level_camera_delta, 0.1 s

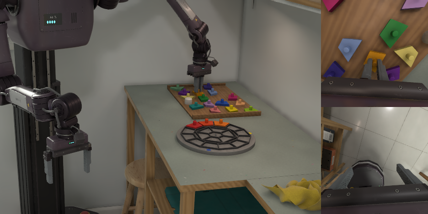R -251 654 1265, 0 100 0, -79 0 -62, 110. L 194 651 2135, -1 100 0, -78 0 -62, 12. Base. Camera 1465, 1 33 94, 100 -3 0

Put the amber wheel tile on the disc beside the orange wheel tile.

R500500500500500500500 L500499500500500500489
